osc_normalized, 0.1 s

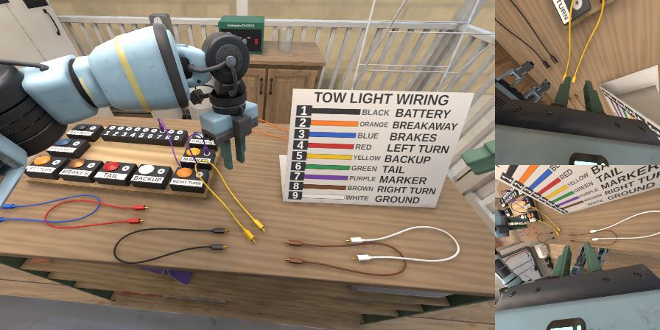R 424 -342 1119, 10 58 -81, 3 -82 -58, 26. L 487 62 1024, -18 -6 -98, 75 -66 -10, 26. Base. Head 5 47. Camera 178 6 1345, 68 6 -73, 8 -100 0

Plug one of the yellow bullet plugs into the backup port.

[0.000, 0.000, 0.000, 0.000, 0.000, 0.000, 0.54, -0.097, -0.077, -0.088, -0.184, 0.125, -0.018, 0.53, 0.000, 0.000, 0.000, 0.000, 0.000]
